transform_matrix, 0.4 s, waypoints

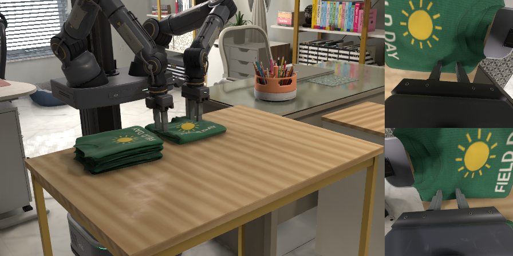R 487 -71 28, 0 4 -100, 100 0 0, 34. L 485 81 27, 0 -3 -100, -100 -1 0, 34. Base. Camera 1770 -881 531, -76 56 -32, 60 80 -3
right matrix: -0.001 1.000 0.002 0.487 0.999 0.001 0.037 -0.071 0.037 0.002 -0.999 0.028; gripper: 0.034
left matrix: 0.013 -1.000 0.001 0.485 -1.000 -0.013 -0.026 0.081 0.026 0.000 -1.000 0.027; gripper: 0.034
base: 0.000 0.000 0.000

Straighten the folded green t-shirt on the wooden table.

right matrix: -0.002 1.000 0.002 0.487 0.999 0.002 0.037 -0.071 0.037 0.002 -0.999 0.025
left matrix: 0.013 -1.000 0.001 0.486 -1.000 -0.013 -0.027 0.082 0.027 -0.001 -1.000 0.025
